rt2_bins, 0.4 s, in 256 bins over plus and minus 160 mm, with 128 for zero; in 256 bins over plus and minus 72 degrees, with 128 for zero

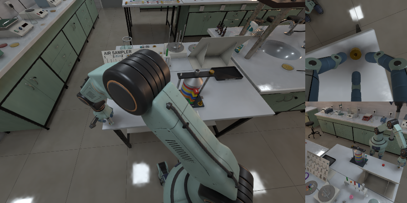R 378 401 54, 0 1 -100, 85 53 0, 39, tips 0 -27 146, 23 13 146, -24 14 146. Base. Head -12 56. Camera 42 195 679, 55 -12 -83, -21 -98 0

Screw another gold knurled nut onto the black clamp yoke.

0 126 128 112 128 128 128 195 128 132 128 125 127 128 131 127 129 128 128 128 128 128
